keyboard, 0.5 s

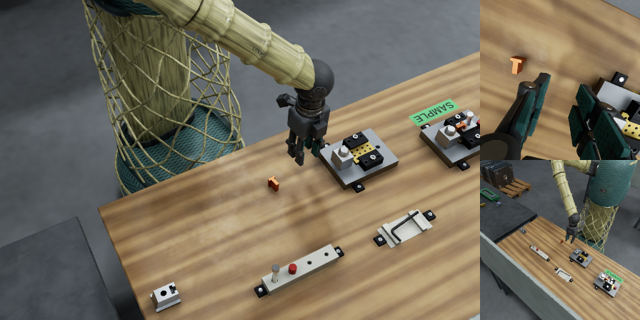R 153 1018 815, 1 100 0, 84 0 55, 36. Base. Camera 1123, 0 79 61, 100 0 0

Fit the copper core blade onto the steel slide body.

> a61 f31 s36 q4
